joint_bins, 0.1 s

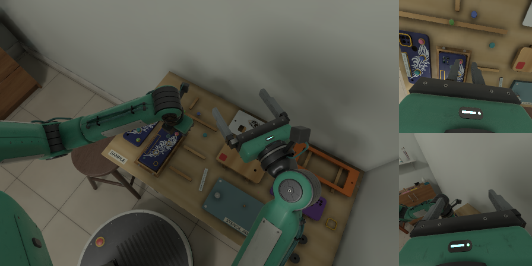R joints 27 0 -24 98 77 -62 132, 585 117 347, 14 99 -7, 99 -15 -3, 110. L joints 7 22 -17 111 20 -105 -134, 487 265 62, 10 4 -99, 39 -92 1, 29. Torso joints 772. Base. Camera 365 -61 804, 21 34 -91, 84 -55 -1

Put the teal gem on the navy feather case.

128 128 128 128 128 128 128 255 130 127 121 128 117 135 131 67 128 128 128 128
